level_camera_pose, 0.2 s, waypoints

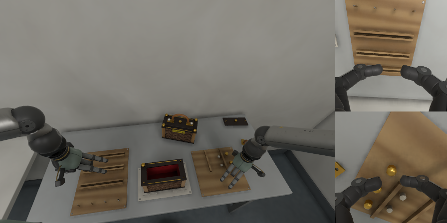R 353 797 305, 0 100 0, -72 0 -70, 25, tips 0 -23 129, 23 102 129, 0 20 131, -23 101 131. L -355 624 235, 0 100 0, -99 0 -13, 25, tips 0 23 129, 23 -102 129, 0 -20 130, -23 -102 129. Base. Camera 827, 0 75 66, 100 0 0
R588699326500600500428500430025t500500500i500500500m500500500r500500500 L411656309500600500401500487025t500500500i500500500m500500500r500500500 B500500500

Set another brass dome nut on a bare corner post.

R588705326500600500428500431026i500499500m500501500r500501499 L411656309500600500401500487026m500499500
